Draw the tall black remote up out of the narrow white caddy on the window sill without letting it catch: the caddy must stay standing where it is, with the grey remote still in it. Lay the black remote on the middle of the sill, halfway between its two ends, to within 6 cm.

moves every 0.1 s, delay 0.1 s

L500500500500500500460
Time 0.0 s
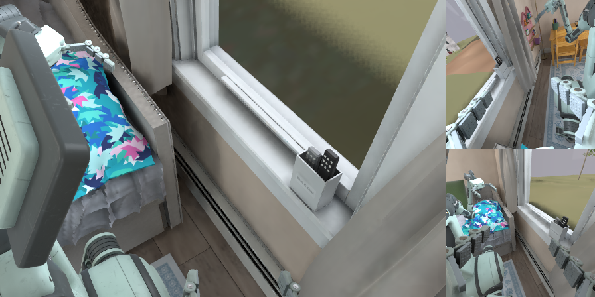C548 R511622306484530594597522509116e504685231 L436628412581538455447514417116e362685428

L505501500500500500460
L513504499500500500460
L524507497499499499460
L535509496499498499460
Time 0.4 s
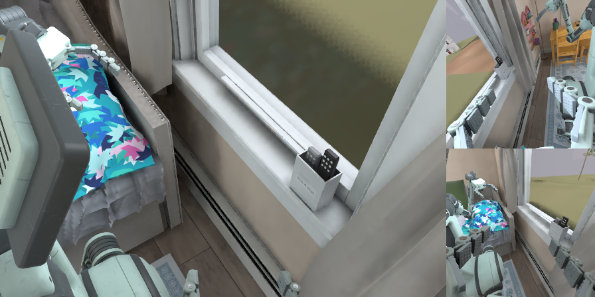C548 R511622306484530594597522509116e504685231 L440629411581538455447514416100e362685428

L544511494498497499460
L548511493498496498473
L549511491498495498500
L550511490497493499500
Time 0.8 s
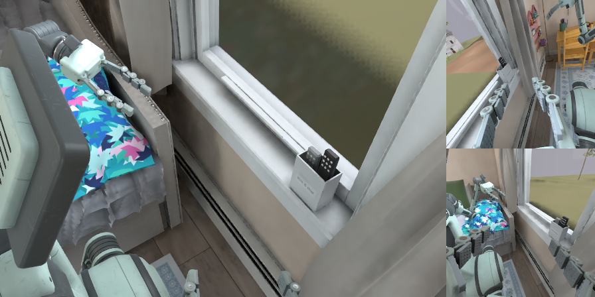C548 R511622306485530594597522509116e504685231 L460634409583535457450512414052e363684430

L550510489497491500500
L549509488497490500500
L548508486496489500500e523483519
L548507485496487500500e539493516
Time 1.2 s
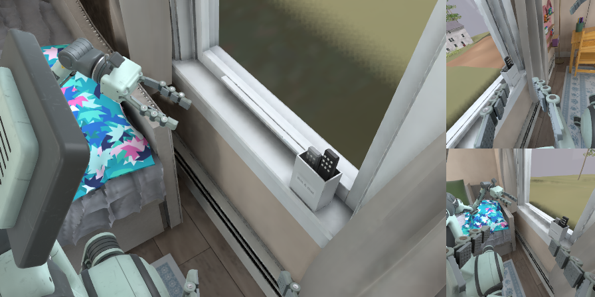C548 R511622306485530594597522509116e504685231 L483639403588535466462508408052e367676437

L548507484496485500500e556504510
L548507483496484501500e570513501
L547506482496483501500
L546506481497482500500
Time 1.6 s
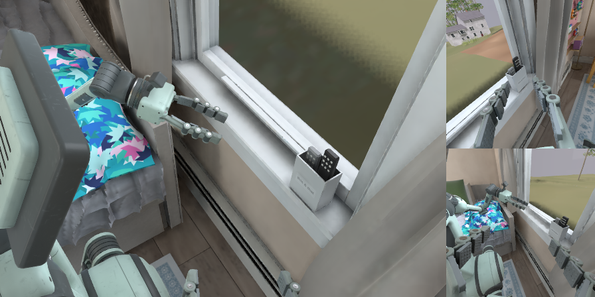C548 R511622306485530594597522509116e504685231 L504642396592535485483502401052e391677442

L545507482498481500500
L544507483498481500500
L536506485498484499500
L526504487500489499500e534485494
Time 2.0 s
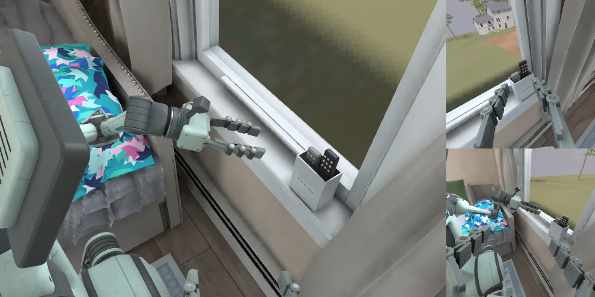C548 R511622306484530594597522509116e504685231 L524645388593535509510498401052e424682432

L520504490500492499500e520448525
L519505493500492499500e515424536
L519506496500492499500e517418526
L522508496501491498500e523416512
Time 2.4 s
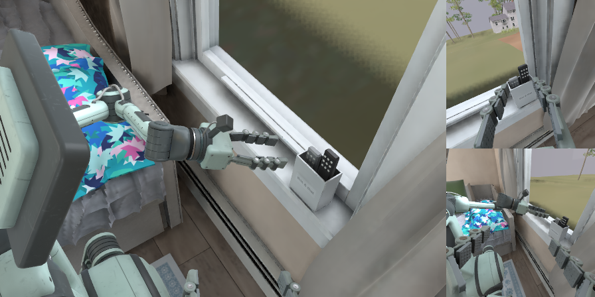C548 R511622306484530594597522509116e504685231 L533648384592533522524499403052e435664437

L524510496501491497500e528422496
Re500500501 L524509497501491497500e528437486
L521508497501493498500e525454481
L518507498502495498500e519469483
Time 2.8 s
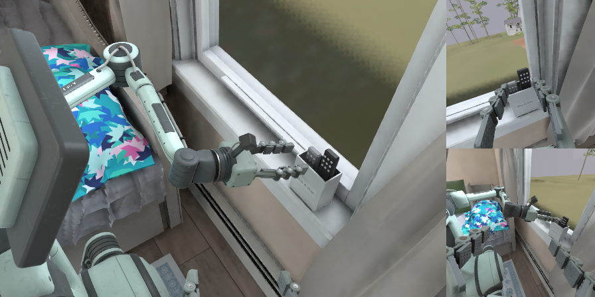C548 R511622306484530594597522509116e504685231 L543652382589528535537499407052e447632437

L510503499e511481488
L503500500500499500500e503494497
hold
hold
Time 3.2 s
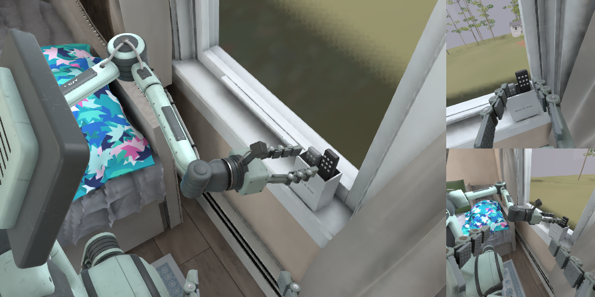C548 R511622306484530594597522509116e504685231 L547653382588526539540500409052e453623432

L506502502
L513504504500501500500e501497499
L519507506e502494498
L522506508500501500500e504493495
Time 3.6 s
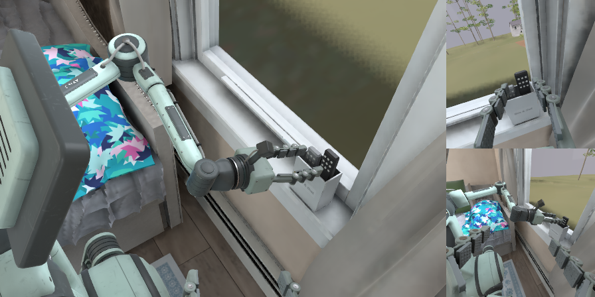C548 R511622306484530594597522509116e504685231 L551654383589526538540500408052e453623431

L520506507e503496497
L516505506e503499497
L512504505e502499498
L509502504e501499499
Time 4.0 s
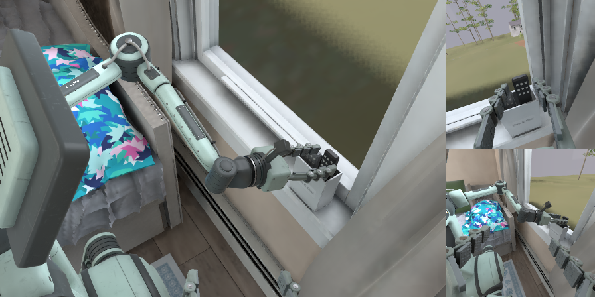C548 R511622306484530594597522509116e504685231 L560657387589526538539500408052e455621429

hold
hold
L500501500500500500460
L500500500500500500460
L500500500500500500460
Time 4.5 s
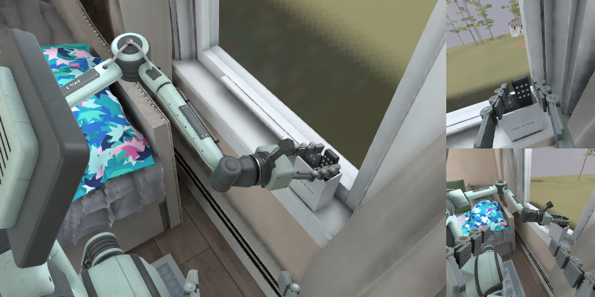C548 R511622306484530594597522509116e504685231 L561658387589526538539500408052e455621429

hold
L500500500500500500460
L500500500500500500460
hold
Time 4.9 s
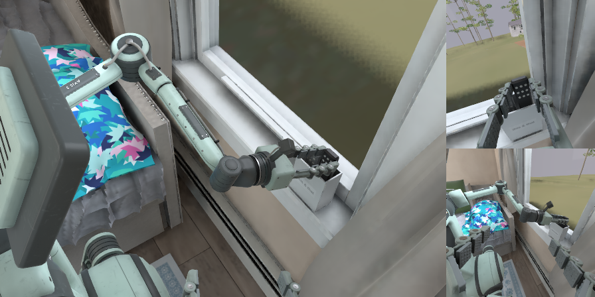C548 R511622306484530594597522509116e504685231 L561657387589526538539500408036e455621429

hold
L500499500
L500494500
L500487500
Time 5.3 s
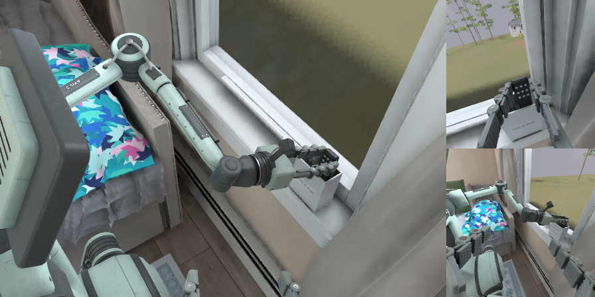C548 R511622306484530594597522509116e504685231 L561657387589526538539500408036e455621429

L500478500
L500470500e495482501
L499464501e494478500
L499460501e494477499
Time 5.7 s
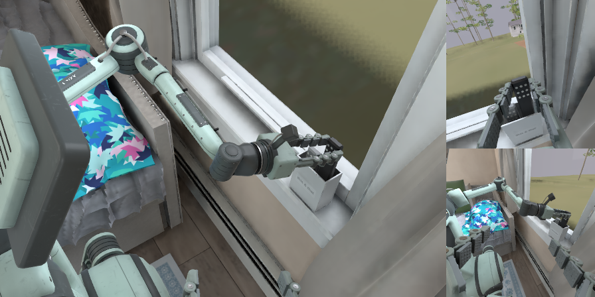C548 R511622306484530594597522509116e504685231 L561646387589526538539500408036e454616429

L500458500
L500459500
L500463500
L500468500e495483497
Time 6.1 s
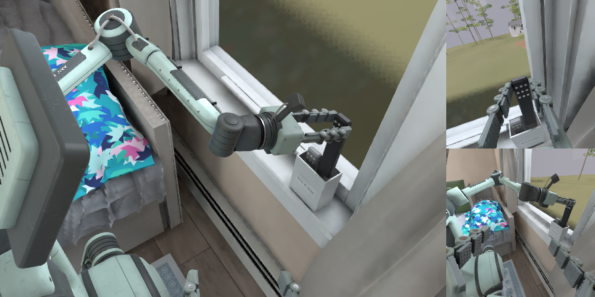C548 R511622306484530594597522509116e504685231 L561628388589526538539500408036e451607429

L500476500
L500484500
L500492500
L500497500
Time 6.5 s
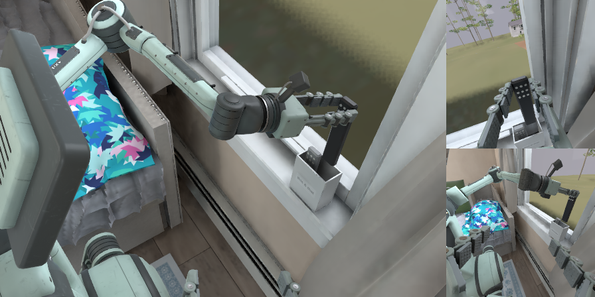C548 R511622306484530594597522509116e504685231 L561619388589526538539500408036e450601428

hold
hold
L493498504
L485497510498498500500
L478497517493495501500
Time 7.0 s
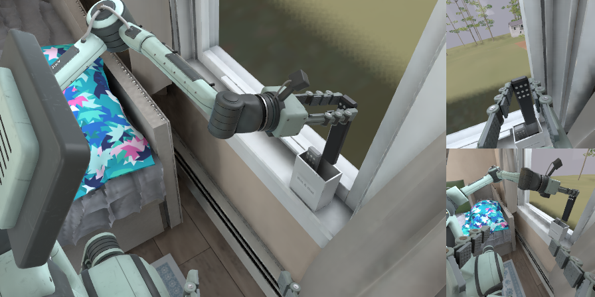C548 R511622306484530594597522509116e504685231 L560618388589526538539500408036e449601428

L475499522489492502500e483498513
L475502524486490503500e484499512
L477505525485489503500e486502511
L479509526485488503500
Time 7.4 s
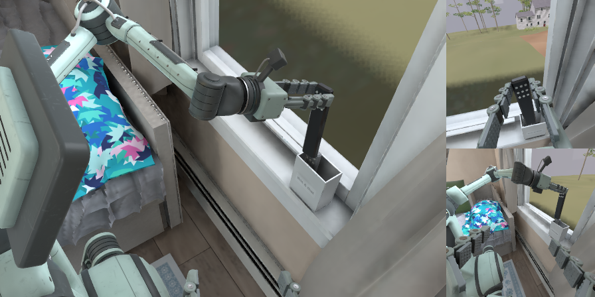C548 R511622306484530594597522509116e504685231 L549618397584534542549487414036e441601434

L479511527485488503500
L479512528485489503500
L479513529485489503500
L480515530485488503500
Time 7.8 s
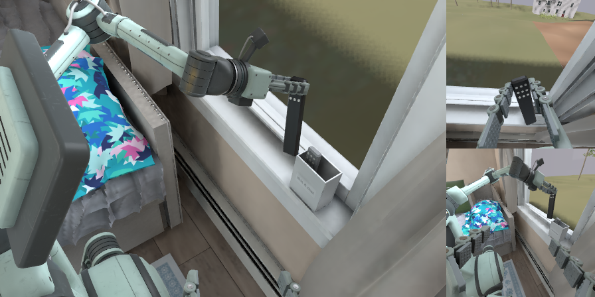C548 R511622306484530594597522509116e504685231 L540622409574548546563471428036e434604440

L480516529485489503500e482509511
L481518530485489504500e481509511
L481519530486489503500e482511510
L483521529486489503500e482512510
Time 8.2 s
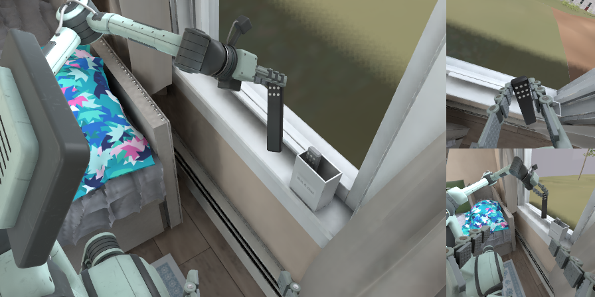C548 R511622306484530594597522509116e504685231 L531630422564562545576460448036e426609446

L483522529485489503500
L484522528485488503500
L485523527485488503500
L486523526486489503500
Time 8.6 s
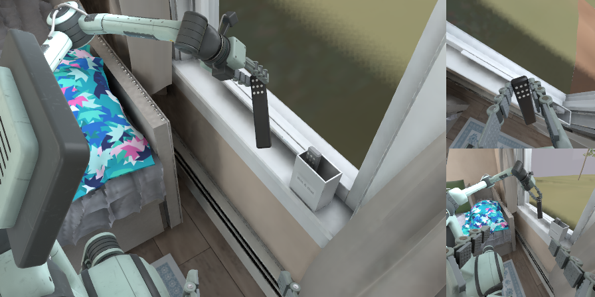C548 R511622306484530594597522509116e504685231 L523639435553575539585454472036e418615450

L487524525486489503500
L488525524485489503500
L489525523485489503500
L490525522486489502500
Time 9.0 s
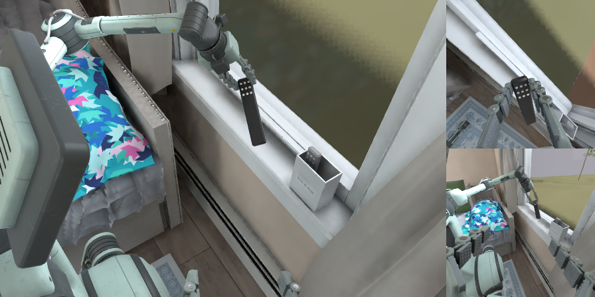C548 R511622306484530594597522509116e504685231 L517650446544585529589455498036e412621452

L491526520486489502500
L492525518485489503500
L493525517485489503500
L494525515486489503500e497508501
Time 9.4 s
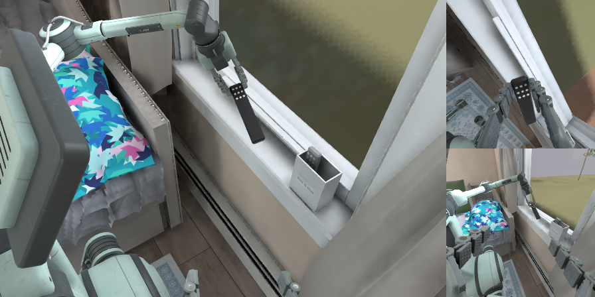C548 R511622306484530594597522509116e504685231 L513662455536592515589461523036e409627453

Re500500499 L495524514486489503500e499507500
L496524512486489502500
L497526511486489502500
L497528512488491502500
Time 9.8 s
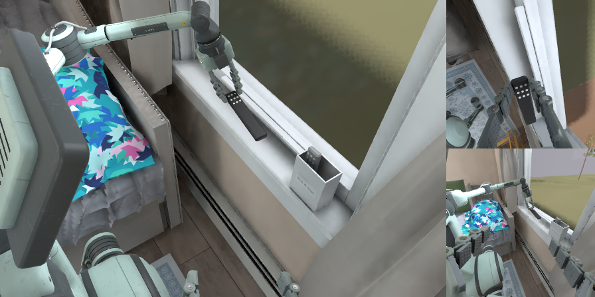C548 R511622306484530594597522509116e504686231 L511673461531595500585473546036e409631453

L497532511492494502500
L499530508496497501500
L500523505
L500517503
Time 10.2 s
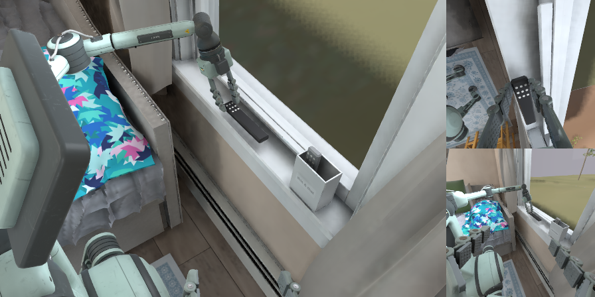C548 R511622306484530594597522509116e504685231 L510686466529595490580482557036e410636453

L500513502
L500509501
L500506500
hold
